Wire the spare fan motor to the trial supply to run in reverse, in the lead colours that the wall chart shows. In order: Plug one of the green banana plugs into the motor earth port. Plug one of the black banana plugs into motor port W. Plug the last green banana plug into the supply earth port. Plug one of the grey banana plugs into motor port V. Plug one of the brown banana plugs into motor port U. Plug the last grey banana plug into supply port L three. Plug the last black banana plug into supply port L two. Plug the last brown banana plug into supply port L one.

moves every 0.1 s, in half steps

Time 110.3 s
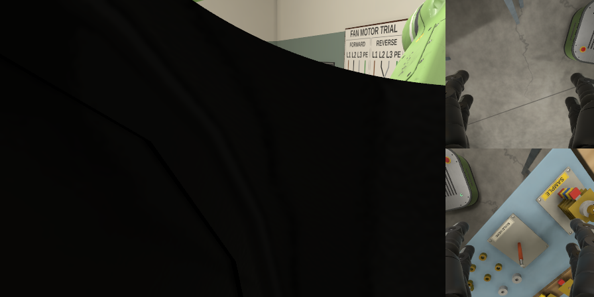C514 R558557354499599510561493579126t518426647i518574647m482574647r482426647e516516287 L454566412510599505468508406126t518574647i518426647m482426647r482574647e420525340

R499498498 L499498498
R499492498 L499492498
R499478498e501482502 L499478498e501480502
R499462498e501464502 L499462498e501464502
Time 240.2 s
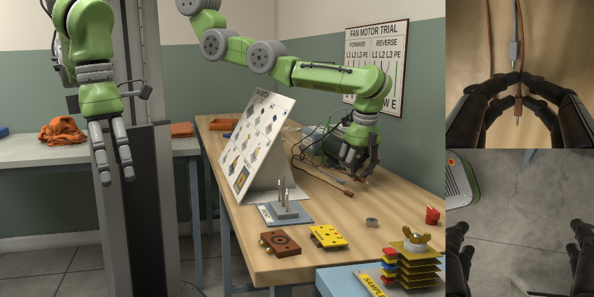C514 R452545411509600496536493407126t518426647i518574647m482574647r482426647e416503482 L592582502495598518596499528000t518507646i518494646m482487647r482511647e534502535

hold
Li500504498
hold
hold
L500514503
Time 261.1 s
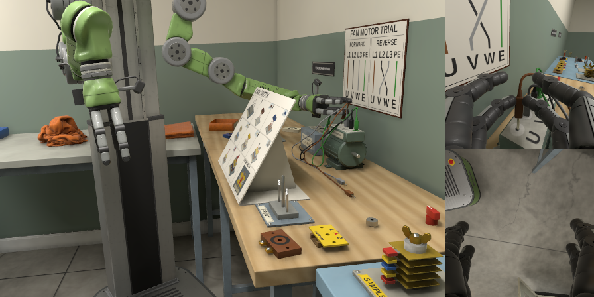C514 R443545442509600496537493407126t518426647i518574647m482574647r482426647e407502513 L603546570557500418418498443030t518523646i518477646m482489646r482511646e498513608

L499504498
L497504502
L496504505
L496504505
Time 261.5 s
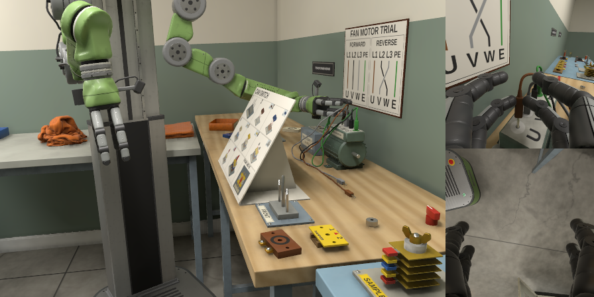C514 R442545442509600496537493407126t518426647i518574647m482574647r482426647e407502513 L603547570557500418418498443030t518523646i518477646m482489646r482511646e499513608

L494504505
L493504508
L492504509
L490504510
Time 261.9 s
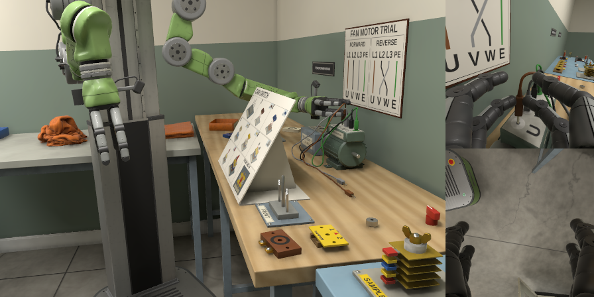C514 R442545442509599496537493407126t518426647i518574647m482574647r482426647e407502513 L602547571557499418418498443030t518523646i518477646m482489646r482511646e499514609

L490506510
hold
L498504504
hold
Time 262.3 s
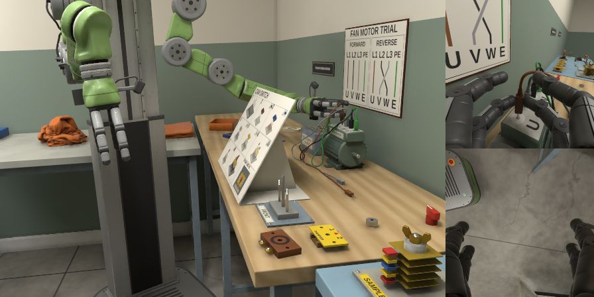C514 R442545442509600496537493407126t518426647i518574647m482574647r482426647e407502513 L601548572557499418418498443030t518523646i518477646m482489646r482511646e498514609

hold
hold
hold
hold
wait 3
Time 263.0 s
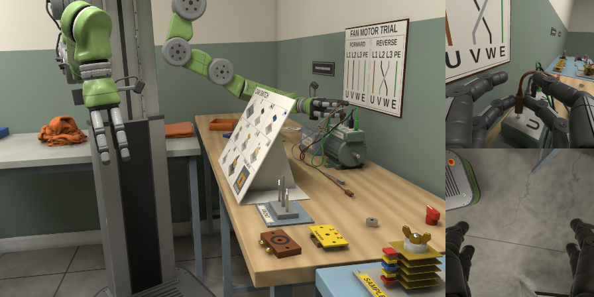C514 R442545442509600496537493407126t518426647i518574647m482574647r482426647e407502513 L601548572557499418418498443030t518523646i518477646m482489646r482511646e498514609

hold
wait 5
L498506501e506492501
L498510501
L497514500
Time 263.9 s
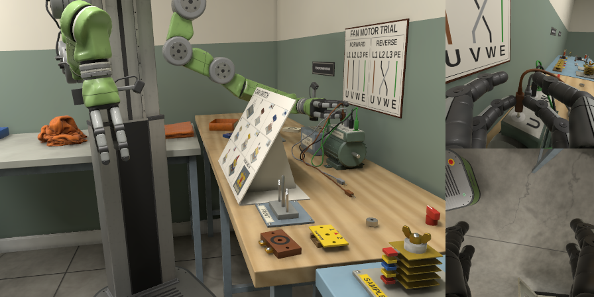C514 R442545442509599496537493407126t518426647i518574647m482574647r482426647e407502513 L601549572557499418418498443030t518523646i518477646m482489646r482511646e499513609

L497516500
hold
L498504501
hold
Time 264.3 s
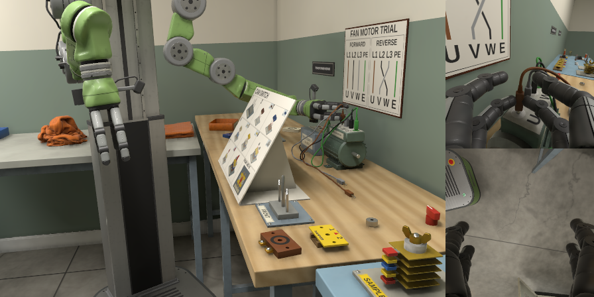C514 R442545442509599496537493407126t518426647i518574647m482574647r482426647e407502513 L601550572557499418418498443030t518523646i518477646m482489646r482511646e499514609

hold
Lt500523500i500481501m500489500r500511500
Lt500534500i500476502m500489499r500511499
Lt500531500i500476501m500490498r500510498
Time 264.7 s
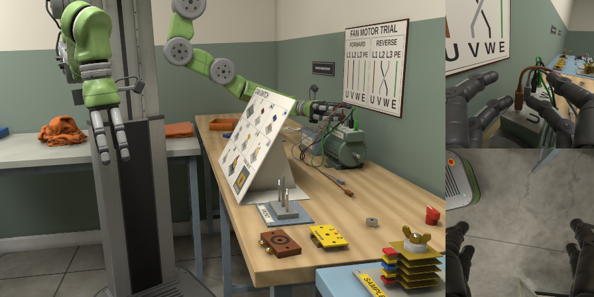C514 R442545442509600496537493407126t518426647i518574647m482574647r482426647e407502513 L601551572557500418418498443072t518548647i518460648m482481645r482519645e499514609

Lt500519500i500477499m500493500r500506500
Lt500512500i500481498m500500501r500500501
Lt500510500i500485499m500503502r500497502
Li500490499
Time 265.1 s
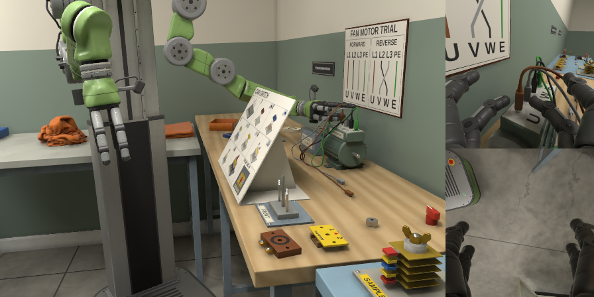C514 R442545442509600496537493407126t518426647i518574647m482574647r482426647e407502513 L601551572557500418418498443111t518565647i518438647m482480646r482520646e499514609

hold
hold
L500486500
L500472497i500499500
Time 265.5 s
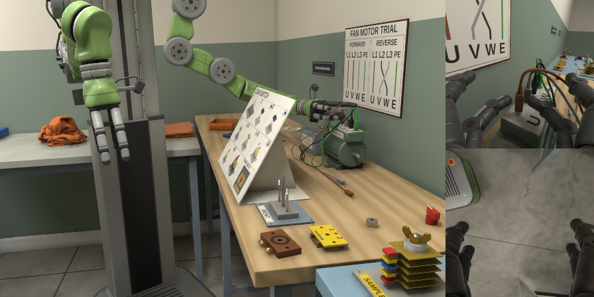C514 R443545442509600496537493407126t518426647i518574647m482574647r482426647e407502513 L601549572557500418418497443116t518567647i518435646m482482647r482518646e499514609

L500466497500500497500
L498472497502500496500
L499482498
hold
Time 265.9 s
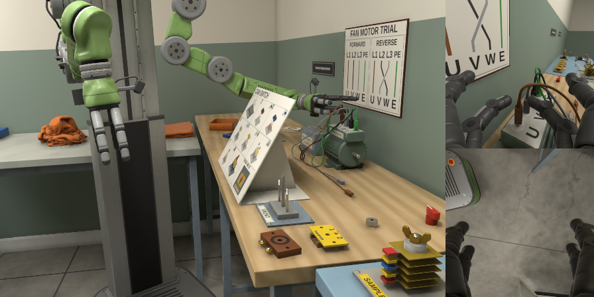C514 R442545442509600496537493407126t518426647i518574647m482574647r482426647e407502513 L601545571557500418418499443117t518567647i518434646m482482647r482518646e497512608

hold
L498498501
Lm500509500r500491500
Lm500517495r500483495
Lr500484495
